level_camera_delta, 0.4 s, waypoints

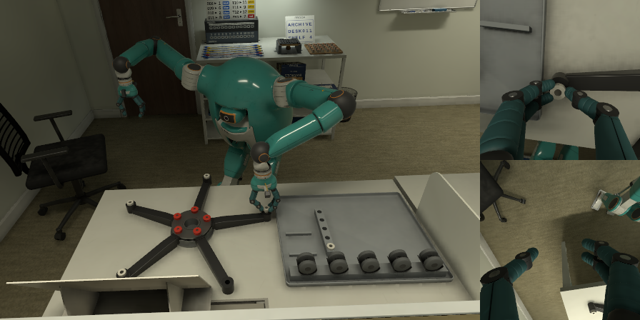R -537 680 1416, 0 100 -1, 99 0 -14, 67, tips 0 -43 145, 12 41 147, -12 42 147. L 67 811 879, 7 100 -1, -99 7 -7, 15, tips 0 16 145, 12 -16 146, -12 -17 146. Base. Camera 872, -2 56 83, 100 3 0

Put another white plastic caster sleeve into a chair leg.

R500500500500500500501t500500500i500500500m500500500 L500507500500500500485t500486494i500511496m500512496 B500500500
